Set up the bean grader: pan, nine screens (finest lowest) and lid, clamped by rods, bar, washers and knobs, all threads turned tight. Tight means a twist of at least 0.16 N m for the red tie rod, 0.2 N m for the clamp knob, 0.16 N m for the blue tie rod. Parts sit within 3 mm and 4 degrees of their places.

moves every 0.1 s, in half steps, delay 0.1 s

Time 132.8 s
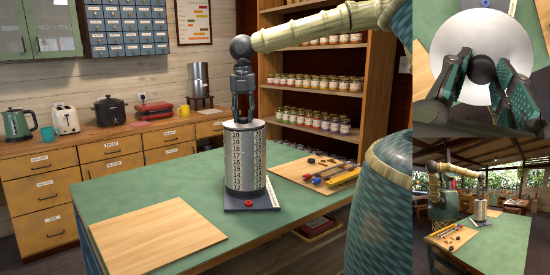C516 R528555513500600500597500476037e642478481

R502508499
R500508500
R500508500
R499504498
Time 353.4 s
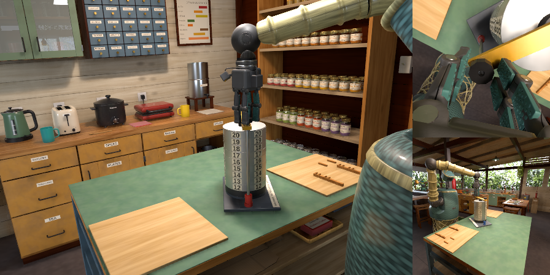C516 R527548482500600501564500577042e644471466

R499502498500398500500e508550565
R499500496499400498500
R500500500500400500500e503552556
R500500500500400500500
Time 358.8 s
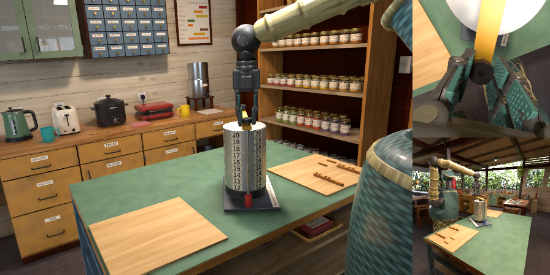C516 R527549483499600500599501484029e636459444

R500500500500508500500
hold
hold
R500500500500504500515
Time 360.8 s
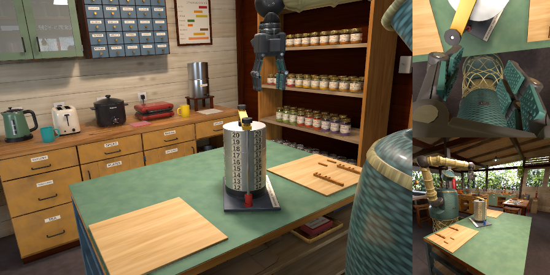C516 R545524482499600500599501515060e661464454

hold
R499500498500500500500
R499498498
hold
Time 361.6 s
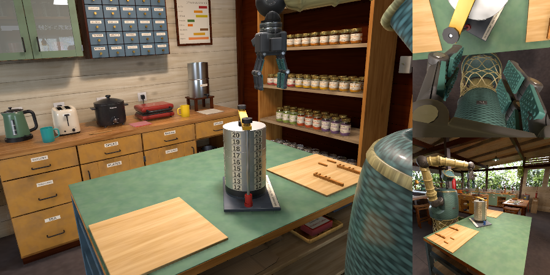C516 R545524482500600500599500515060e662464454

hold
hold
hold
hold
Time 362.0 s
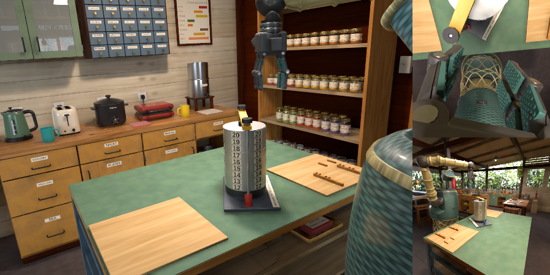C516 R545524482500600500599500515060e662464454

done
